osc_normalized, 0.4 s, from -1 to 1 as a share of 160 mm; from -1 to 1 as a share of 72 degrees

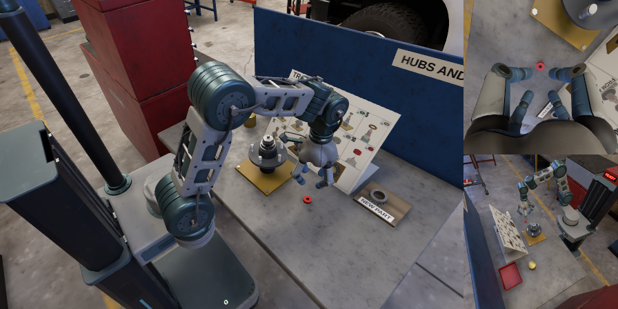R 439 -227 128, 0 0 -100, 98 -20 0, 50, tips 0 -35 157, 34 0 157, 0 35 158, -34 0 157. Base. Camera -17 -520 742, 37 61 -70, 81 -58 -8

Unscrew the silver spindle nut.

[-0.017, 0.279, 0.440, 0.000, 0.000, 0.000, 0.37, 0.000, 0.000, 0.000, 0.000, 0.000, 0.000, 0.000, 0.000, 0.000, 0.000, 0.000, 0.000, 0.000, 0.000, 0.000]
